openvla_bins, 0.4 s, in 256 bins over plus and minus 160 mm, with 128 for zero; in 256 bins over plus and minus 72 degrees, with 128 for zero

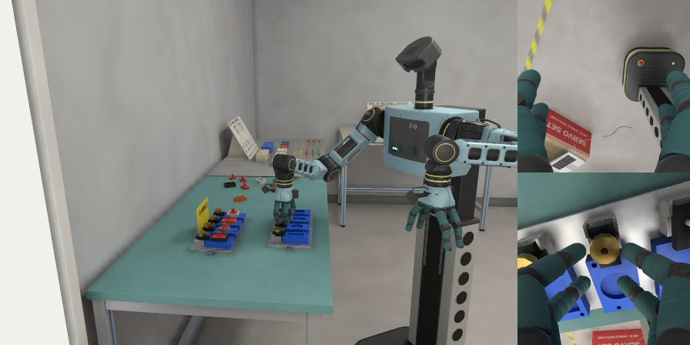R 99 179 1531, 2 97 26, 39 -24 89, 31, tips 19 -24 131, 19 24 131, -19 21 130, -19 -22 131. L 445 158 1027, 3 97 25, -37 -22 90, 112, tips 19 66 131, 19 -66 131, -19 -66 131, -19 66 131. Base. Camera 621, -3 -97 -25

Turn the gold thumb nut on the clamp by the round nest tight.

128 125 139 126 45 107 71 128 128 128 128 128 128 128 128 128 128 128 128 128 128 128 128 128 128 255 128 128 128 128 128 128 128 128 128 128 128 128 128 128 128
